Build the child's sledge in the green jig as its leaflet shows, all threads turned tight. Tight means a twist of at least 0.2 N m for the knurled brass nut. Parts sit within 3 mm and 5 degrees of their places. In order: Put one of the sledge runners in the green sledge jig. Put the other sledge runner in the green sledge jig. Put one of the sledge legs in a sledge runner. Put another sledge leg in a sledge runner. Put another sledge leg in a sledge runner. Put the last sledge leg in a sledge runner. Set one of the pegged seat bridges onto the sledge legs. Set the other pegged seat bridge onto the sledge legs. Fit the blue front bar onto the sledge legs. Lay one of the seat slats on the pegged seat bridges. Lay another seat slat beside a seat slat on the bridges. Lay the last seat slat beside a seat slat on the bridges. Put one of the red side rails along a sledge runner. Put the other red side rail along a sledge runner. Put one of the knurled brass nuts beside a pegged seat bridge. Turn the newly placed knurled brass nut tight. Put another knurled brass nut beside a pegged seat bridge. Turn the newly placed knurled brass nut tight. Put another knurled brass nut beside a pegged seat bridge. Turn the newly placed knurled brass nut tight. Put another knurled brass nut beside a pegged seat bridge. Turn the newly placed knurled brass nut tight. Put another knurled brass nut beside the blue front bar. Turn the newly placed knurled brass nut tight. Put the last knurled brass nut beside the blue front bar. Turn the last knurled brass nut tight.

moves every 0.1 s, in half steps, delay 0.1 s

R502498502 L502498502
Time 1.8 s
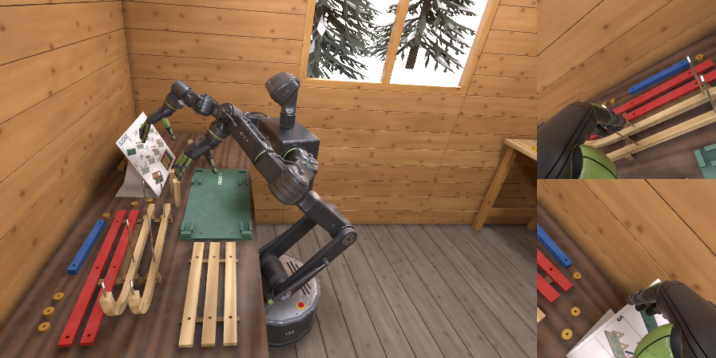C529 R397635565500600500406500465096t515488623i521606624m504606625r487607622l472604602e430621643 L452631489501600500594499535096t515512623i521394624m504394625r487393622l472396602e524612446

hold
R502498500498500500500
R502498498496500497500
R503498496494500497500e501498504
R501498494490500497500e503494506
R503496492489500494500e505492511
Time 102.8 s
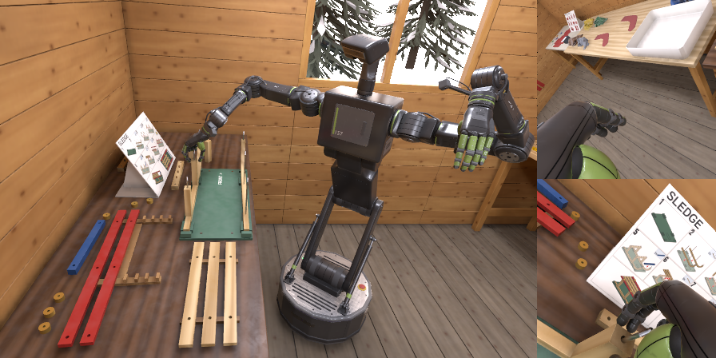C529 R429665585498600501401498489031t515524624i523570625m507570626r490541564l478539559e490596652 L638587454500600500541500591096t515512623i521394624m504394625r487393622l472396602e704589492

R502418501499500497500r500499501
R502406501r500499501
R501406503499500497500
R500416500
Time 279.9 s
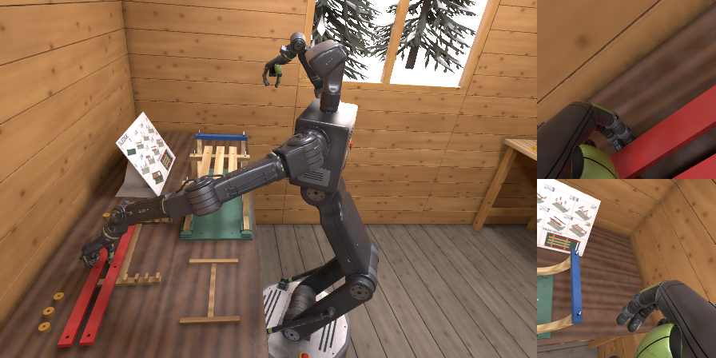C529 R511588643500600500413500548034t515522625i524571626m506572626r490540566l478539560e578597653 L376704455500600500599500515031t515476625i524430626m507430625r490460566l478461559e466622440

Lt500497499i500502499m500501499
L504498500t500493498i499504499m500502499r500500499l501500499
Lt501488497i499505498m499504498r500500497l501500497
Lt501487497i499506499m499505499
Li499507498m500506498r500500497
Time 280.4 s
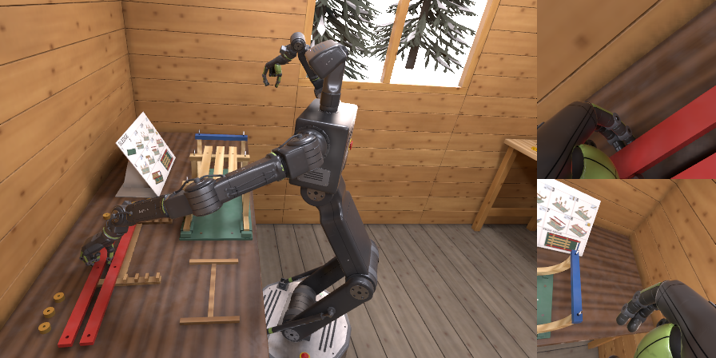C529 R511588643500600500413500548034t515522625i524571626m506572626r490540566l478539560e578597653 L376704456500600500599500515028t515474624i524432625m506431625r490460564l479461558e466622440

Lr500500497l501500498
Ll501499498
Lr500500497l500499498
Lr500500497l500500498 E498501
E482502
Lr500499497l500499498 E453503
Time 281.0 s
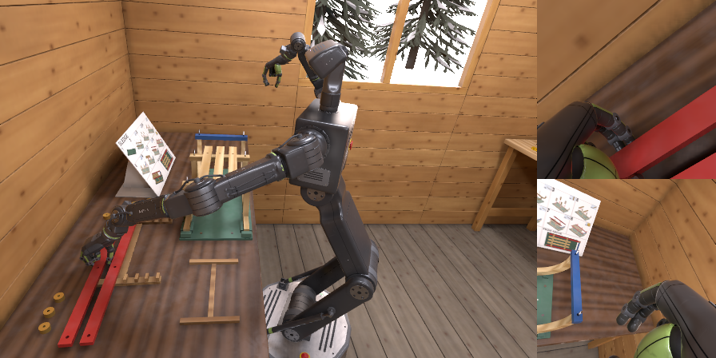C529 R511588643500600500413500548034t515522625i524571626m506572626r490540566l478539560e578597653 L376704456500600500599500515027t515474624i524432625m507431625r490460560l479460554e466622440

E419505
E392507
Lr500499499l500499499 E381508
E388507
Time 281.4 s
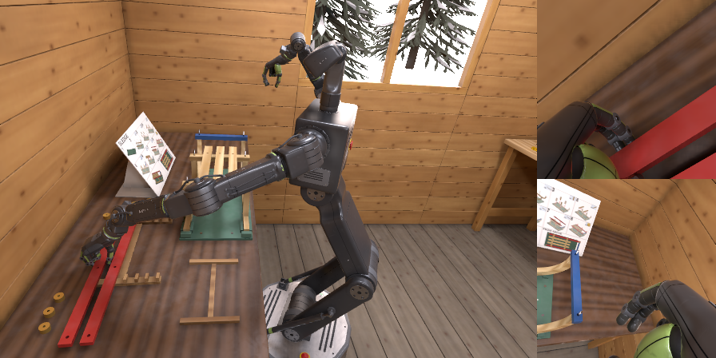C529 R511588643500600500413500548034t515522625i524571626m506572626r490540566l478539560e578597653 L376704456500600500599500515027t515474624i524432625m507431625r490459557l478459552e466622440

E414505
Lr499499499 E448503
hold
hold
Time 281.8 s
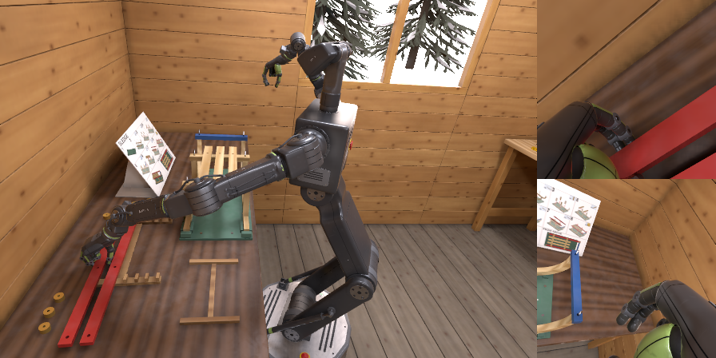C529 R511588643500600500413500548034t515522625i524571626m506572626r490540566l478539560e578597653 L376704456500600500599500515027t515474624i524432625m507431625r490458556l478458551e466622440

hold
hold
hold
hold
L501480499
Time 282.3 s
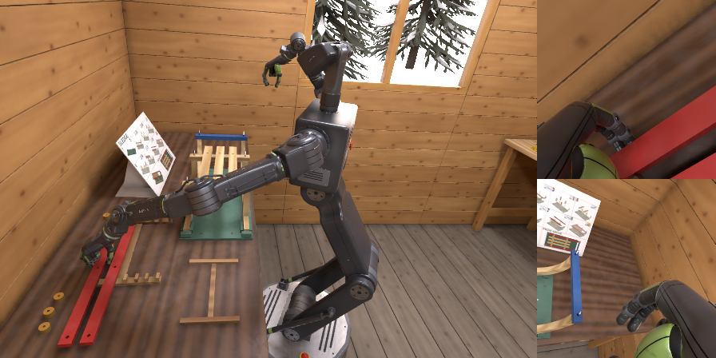C529 R511588643500600500413500548034t515522625i524571626m506572626r490540566l478539560e578597653 L376704456500600500599500515027t515474624i524432625m507431625r490458556l478458551e466622440

L501458499
L501434499e498460474
L503418500
L503404500
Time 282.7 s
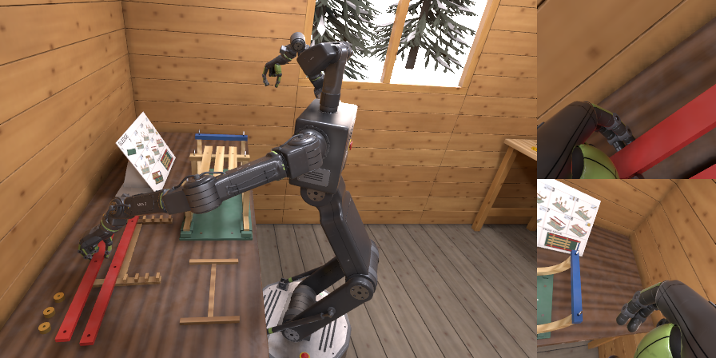C529 R511588643500600500412500548034t515522625i524571626m506572626r490540566l478539560e577597654 L376694455500600500599500515027t515474624i524432625m507431625r490458556l478458551e467617436

L503398500
L503396500
L504396502500502500500
L508396506500506500500e509456481
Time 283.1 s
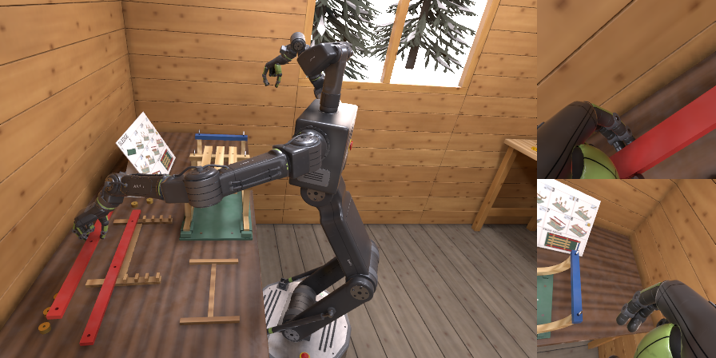C529 R511588643500600500413500548034t515522625i524571626m506572626r490540566l478539560e577597654 L376673455500600500599500515027t515474624i524432625m507431625r490458556l478458551e469608429

L515398513500512500500e508460482
L524404526500518500500e509466481
L535414538499526499500e513470482
L545432549499536499500
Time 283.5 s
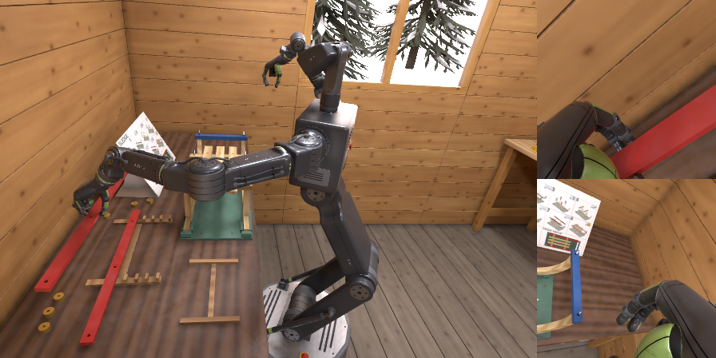C529 R511588643500600500413500548034t515522625i524571626m506572626r490540566l478539560e577597653 L379653460499600500600501505027t515474624i524432625m507431625r490458556l478458551e471600424

L550454554500540500500
L547474554500538500500
L543486550500536500500
L546494550500538500500
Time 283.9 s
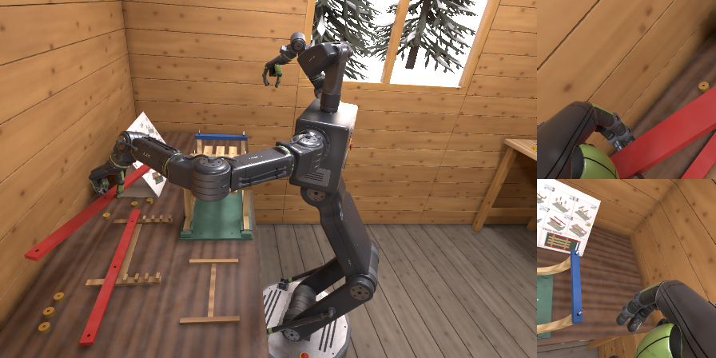C529 R511588643500600500413500548034t515522625i524571626m506572626r490540566l478539560e577597654 L389644471499600499597500477027t515474624i524432625m507432625r490458556l478458551e475597420

L551498556500540500500
L558496566500546500500
L565494573500552500500e501498499
L569496575500554500500e495496507
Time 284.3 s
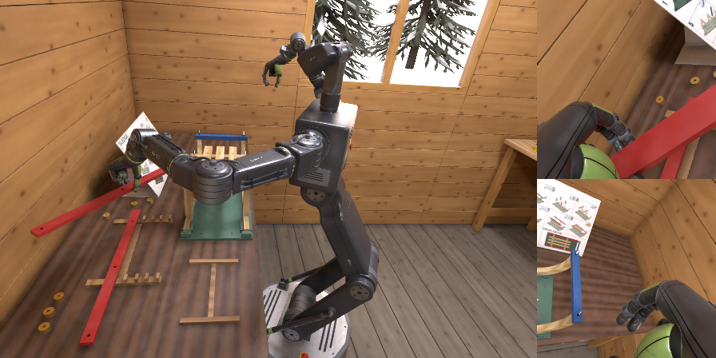C529 R511588643500600500412500548034t515522625i524571626m506572626r490540566l478539560e577597654 L400644484499600499585500447027t515474624i524432625m507432625r490458556l478458551e476597418

L568496574500554500500e491496511
L562498568500550500500
L554494562500544500500
L549498553500538500500
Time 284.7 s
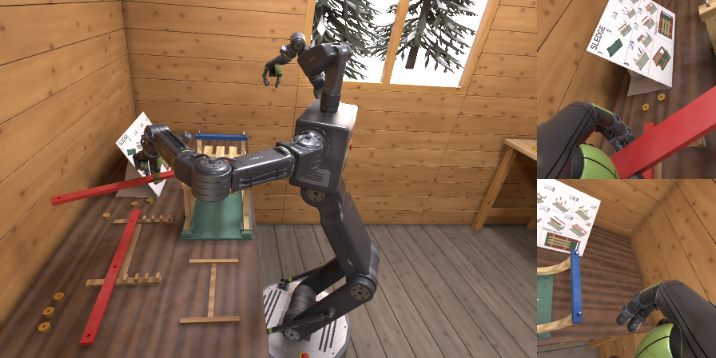C529 R511588643500600500412500548034t515522625i524571626m506572626r490540566l478539560e577598654 L414644499498600499559500420027t515474624i524432625m507431625r490458556l478458551e475597420

L545496549500536500500
L549496553500538500500
L553496557500542500500
L537496540500528500500
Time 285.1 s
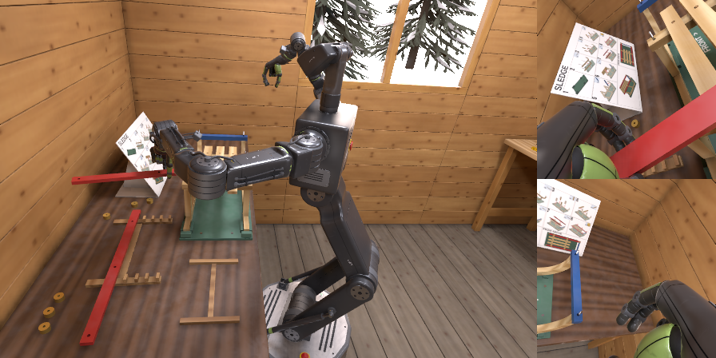C529 R511588643500600500412500548034t515522625i524571626m506572626r490540566l478539560e577597654 L423644511498600499534500406027t515474624i524432625m507432625r490458556l478458551e472598424

hold
hold
hold
hold
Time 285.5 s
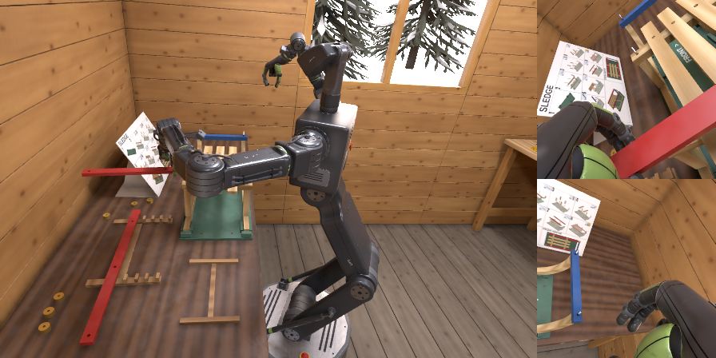C529 R511588644500600500412500548034t515522625i524571626m506572626r490540566l478539560e577597654 L426644515498600499526500403027t515474624i524432625m507432625r490458556l478458551e470598426

hold
hold
L502498496
hold
hold
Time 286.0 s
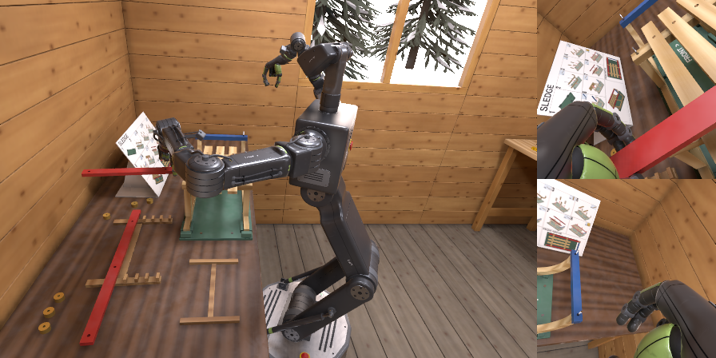C529 R511588644500600500413500548034t515522625i524571626m506572626r490540566l478539560e577597654 L426644514498600499526500404027t515474624i524432625m507432625r490458556l478458551e470598426

hold
L528496531500524500500
L557496562500546500500e476502539
L569498578499554501500e470500553
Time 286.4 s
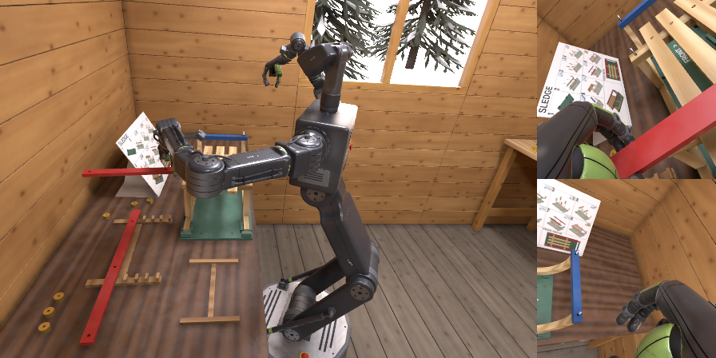C529 R511588643500600500412500548034t515522625i524571626m506572626r490540566l478539560e577597654 L428644516498600500521500402027t516474625i524432625m507432625r490458556l478458551e469599427

L566498575500552503500e471502557
L560496565501546501500e474506554
L550494552501540499500e478506550
L545496546500536500500t502487497i500506499m499505499e479504552
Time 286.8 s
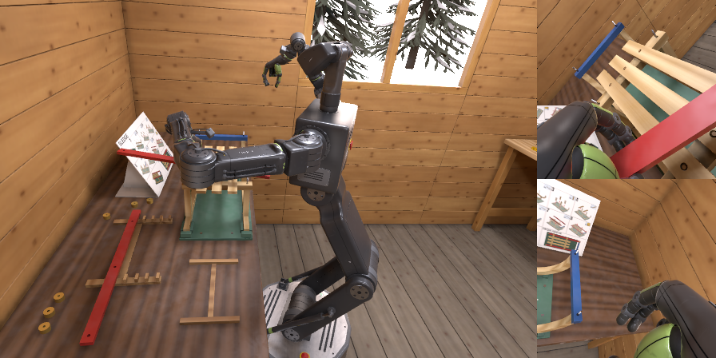C529 R511588644500600500413500548034t515522625i524571626m506572626r490540566l478539560e577597654 L442644532496600501483500401027t515474625i524432625m507432625r490458556l478458551e463599438

L545496549500536500500e481504556
L553496557500542500500e480506567
L561496566501548501500e481506577
L562496568501548501500e485506581
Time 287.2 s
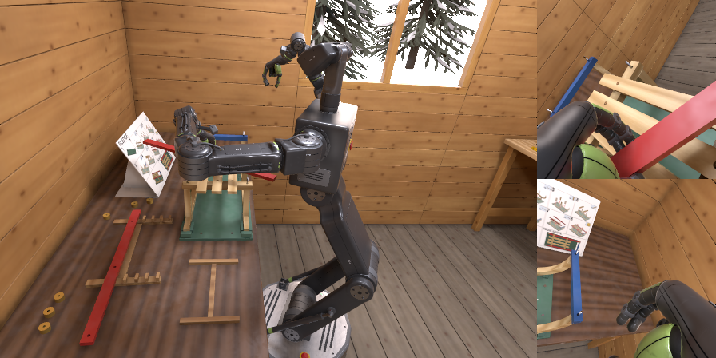C529 R511588643500600500413500548034t515522625i524571626m506572626r490540566l478539560e577597654 L451643544497600501455500411028t516474625i524432625m506432625r490458556l478458551e459600451

L558496563503546500500e489506583
L557496559501546499500
L557498556500544500500
L554496556501542501500
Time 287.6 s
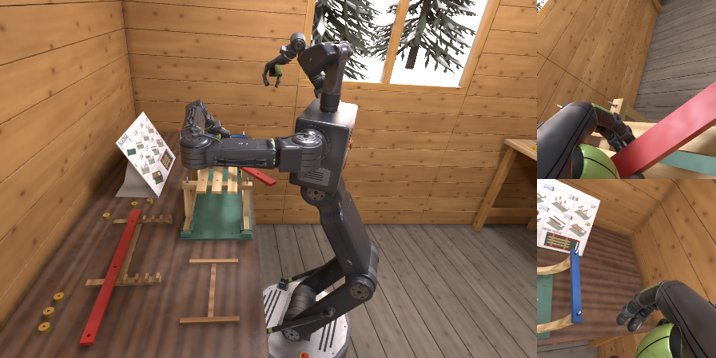C529 R511588644500600500413500548034t515522625i524571626m506572626r490540566l478539560e577597654 L464643558498600503427501432028t516474625i524432626m506431625r490458556l478458551e456601469

L553496557501542501500
L554494559501544501500
L556496558501544501500e523492599
L553496555500540500500
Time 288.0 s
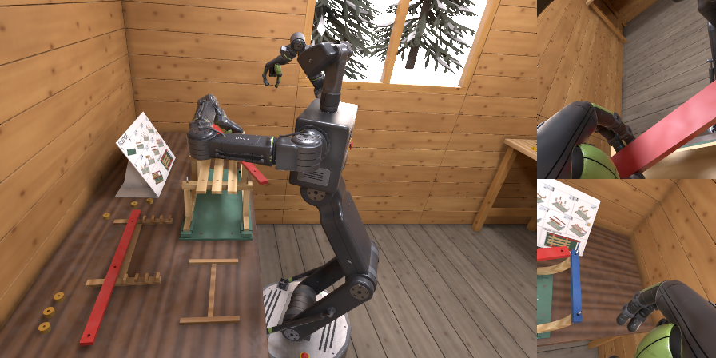C529 R511588644500600500413500548034t515522625i524571626m506572626r490540566l478539560e577597654 L475643571498600505409500458028t516474625i524432625m506431625r490458556l478458551e458602488

L548496549500536500500e532484585
L538496538501530501500e533476568
L526498525501522501500t500488497
L514502512
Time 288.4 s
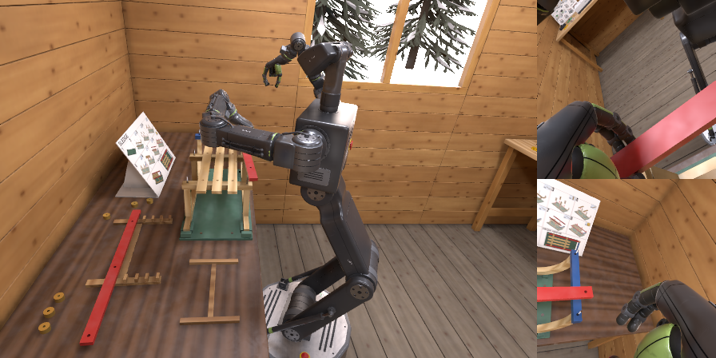C529 R511588644500600500412500548034t515522625i524571626m506572626r490540566l478539560e577597654 L485643582499600505401500485028t516474625i524432625m506431625r490458556l478458551e464599506

L504508502
L500510497
L502510496
L503510497
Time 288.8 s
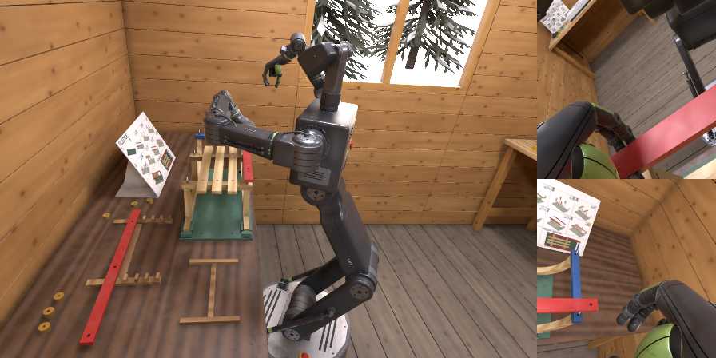C529 R511588644500600500412500548034t515522625i524571626m506572626r490540566l478539560e577597654 L486644584500600505401500489027t515474624i524432625m506431626r490458556l478458551e466600509

L502508496
hold
L500498497500502500500
hold
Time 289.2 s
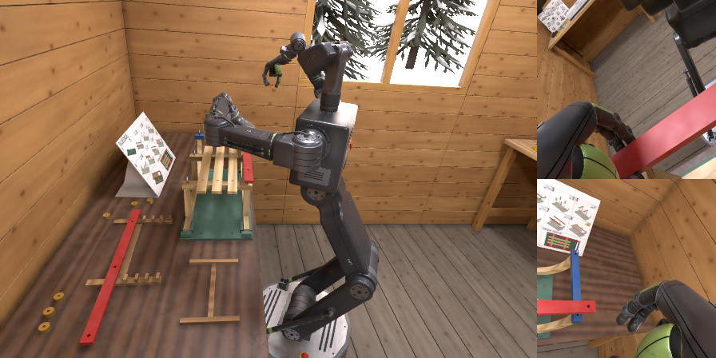C529 R511588644499600500413500548034t515522625i524571626m506572626r490540566l478539560e577597654 L487647584499600505401500489027t515474624i524432625m506431626r490458556l478458551e466601508

hold
L503502494
L502508493503498500500
L500510492504498499500
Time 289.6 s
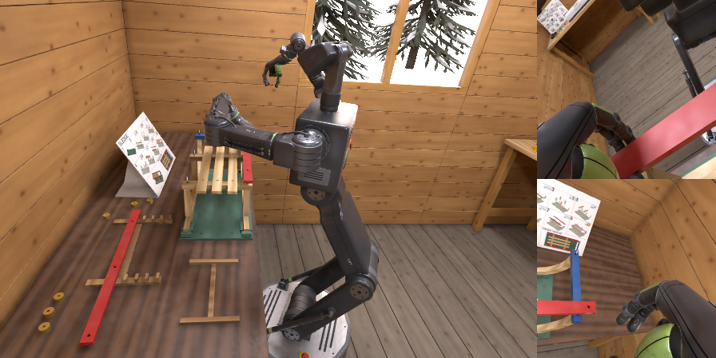C529 R511588644500600500413500548034t515522625i524571626m506572626r490540566l478539560e577597654 L487647584500600505401500490027t515474624i524432625m506431626r490458556l478458551e466601509

L500508492
L502508493
L502508496
L503508497
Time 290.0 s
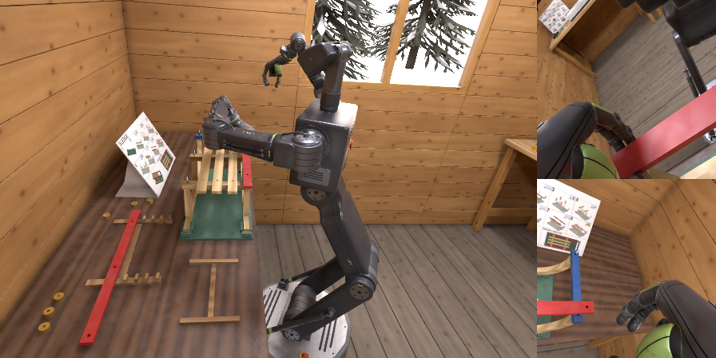C529 R511588644500600500412500548034t515522625i524571626m506572626r490540566l478539560e577597654 L486650583500600507401501489027t515474624i524432625m506431626r490458556l478458551e465603507

L501506499
hold
L502498496
L502498496
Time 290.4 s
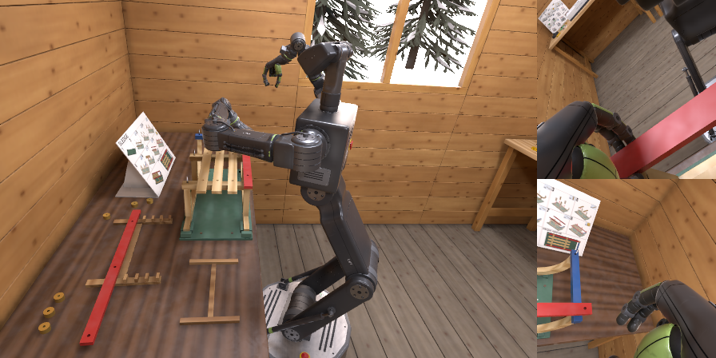C529 R511588644500600500413500548034t515522625i524571626m506572626r490540566l478539560e577597654 L487651583500600507401501489027t515474624i524432625m506431626r490458556l478458551e465604507

hold
hold
L500502497499500499500
L500508497496500498500
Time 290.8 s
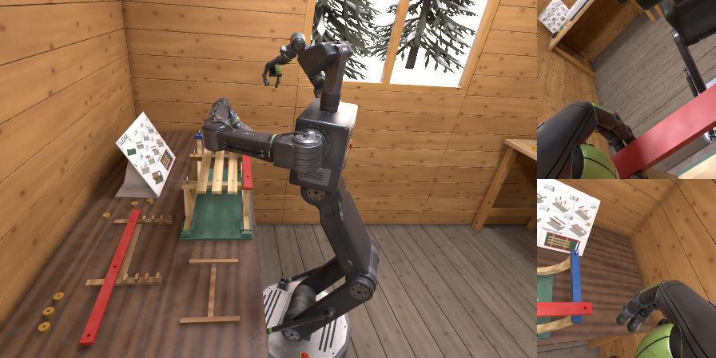C529 R511588644500600500413500548034t515522625i524571626m506572626r490540566l478539560e577597654 L486652583500600507401501489027t515474624i524432625m506431626r490458556l478458551e465604507

L500512497493500498500
L501512499
L503506497497500500500
Lm500506497
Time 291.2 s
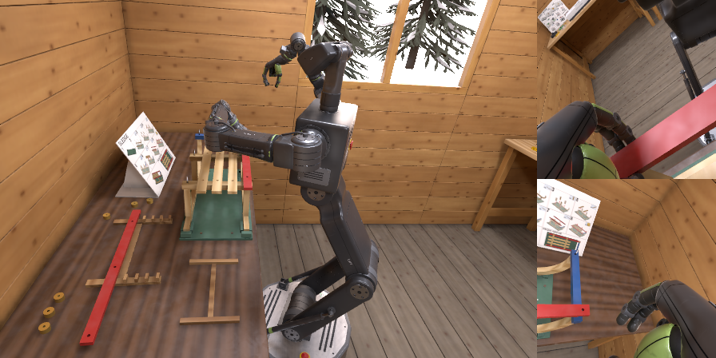C529 R511588644500600500413500548034t515522625i524571626m506572626r490540566l478539560e577597654 L486654583502600503401502489027t515474624i524432625m506431626r490458556l478458551e466606509

hold
hold
L501506499e503500500
L501514499503498500500e500504500
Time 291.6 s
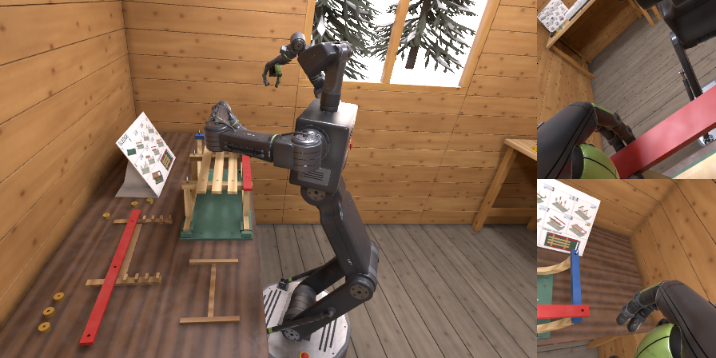C529 R511588644500600500413500548034t515522625i524571626m506572626r490540566l478539560e577597654 L486655583501600502401502489027t515474624i524432625m506431625r490458556l478458551e466606509

L503516497e500508497
L502512496e501508499
L502510496e503504503
L500508497
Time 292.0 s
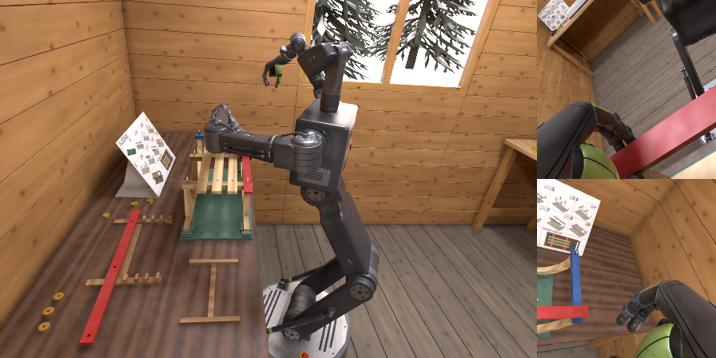C529 R511588644500600500412500548034t515522625i524571626m506572626r490540566l478539560e577597654 L487658583501600503401502488027t515474624i524432625m506431625r490458556l478458551e466607508

L501504499
Lt501491498i499505499m500504499
Lt500497500i500502500m500502500
Lt500501500i500499500m500499500
Lt500503500i500497500m500497500
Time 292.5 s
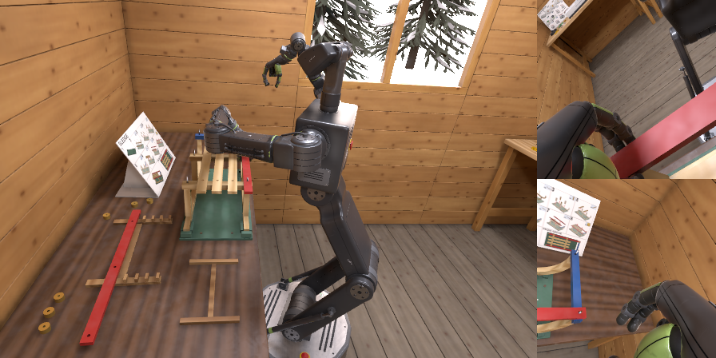C529 R511588644499600500412500548034t515522625i524571626m506572626r490540566l478539560e577597654 L486660583501600503401502488029t515475625i524431626m507431625r490458556l478458551e466607509

Lt500503500i500497500
Lm500498500
Lm500500499r500501502l500501501
Lm500501500r501503503l501502505
Lm500500501r500502506l500501503
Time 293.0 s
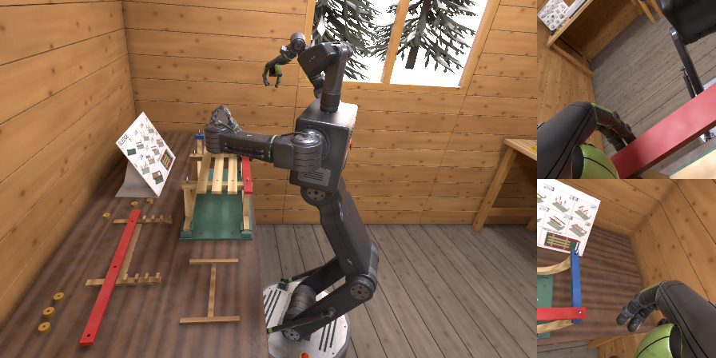C529 R511588644500600500413500548034t515522625i524571626m506572626r490540566l478539560e577597654 L486660583501600503401502488034t515478625i524428626m507428625r490458556l478458551e466607509

Li499500500m500500501r500501504l501502505
Lr500500503l500501504
Lr500500502
Lr500500502
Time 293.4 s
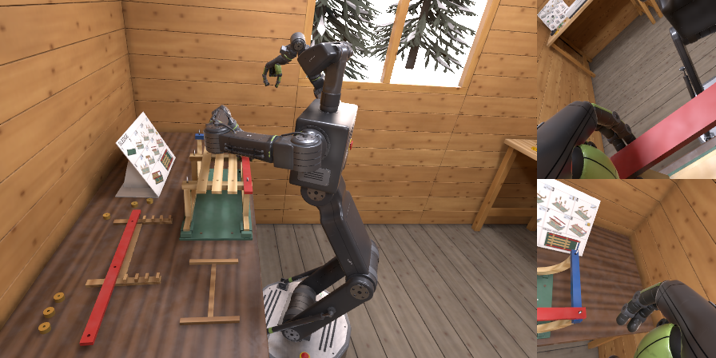C529 R511588644500600500413500548034t515522625i524571626m506572626r490540566l478539560e577597654 L486660583501600503401502488035t515478625i524428626m507428626r490460562l478461557e466608509

L502496496r500500502l501500501
L502480496r500500502l501500501
L502462496r500500502
L501446499
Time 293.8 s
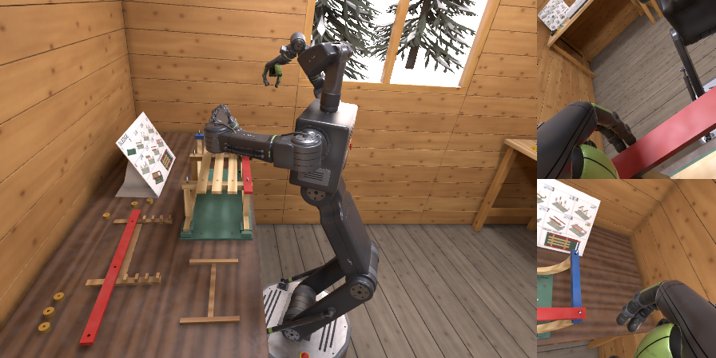C529 R511588644500600500412500548034t515522625i524571626m506572626r490540566l478539560e577597654 L486657583501600504401502488035t515478625i523428626m507428626r490460565l479461559e466607508

L501438499499502501500
L503428497496500501500
L503426497496500501500e507454510
L503438497496500501500
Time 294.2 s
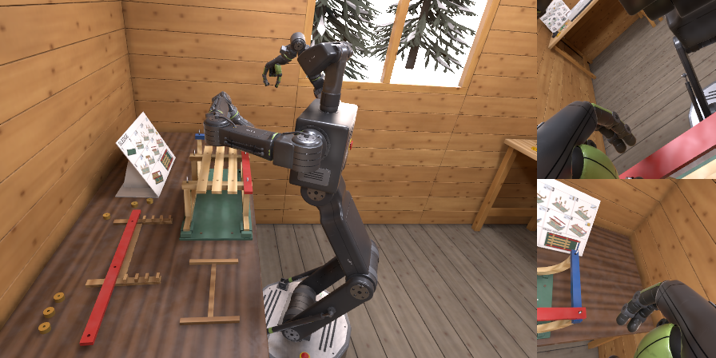C529 R511588644500600500413500548034t515522625i524571626m506572626r490540566l478539560e577597654 L486644583501600502401501488035t515478625i523428626m507428626r490460566l479461559e466601509

L503456497
L502476496
hold
hold
